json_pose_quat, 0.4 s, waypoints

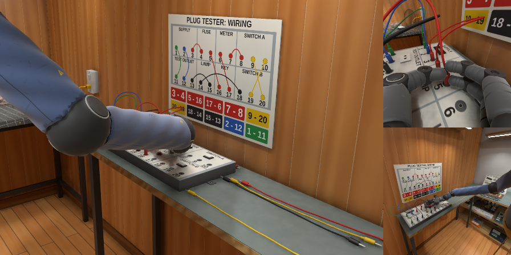R 854 122 68, 25 93 -26, 95 -29 -10, 0, tips 0 -13 158, 15 5 160, -15 14 161. Base. Camera 244 -1149 546, 47 83 -30, 87 -49 1
{"arm": {"position": [0.854, 0.122, 0.068], "rotation": [0.392, -0.655, -0.450, -0.464], "gripper": 0.000, "thumb": [0.000, -0.013, 0.158], "index": [0.015, 0.005, 0.160], "middle": [-0.015, 0.014, 0.161]}, "base": [0.000, 0.000, 0.000]}

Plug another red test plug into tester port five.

{"arm": {"position": [0.855, 0.121, 0.060], "rotation": [0.400, -0.658, -0.441, -0.462], "thumb": [0.000, -0.004, 0.152], "index": [0.015, -0.003, 0.156], "middle": [-0.015, 0.004, 0.156]}}
